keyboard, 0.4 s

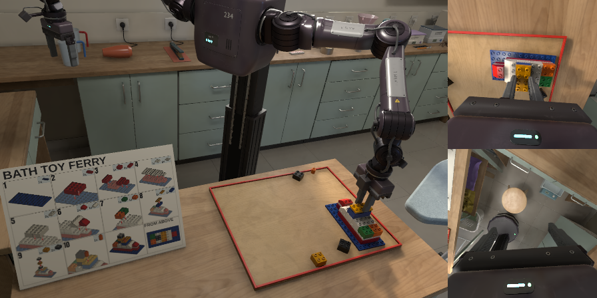R -511 417 1069, 0 100 0, -80 0 61, 110. L 487 677 716, 0 100 0, 29 0 -96, 25. Base. Camera 779, 5 57 82, 100 -8 0

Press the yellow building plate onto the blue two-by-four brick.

R> a2 f1 w2 L> a2 f12 w2 x6
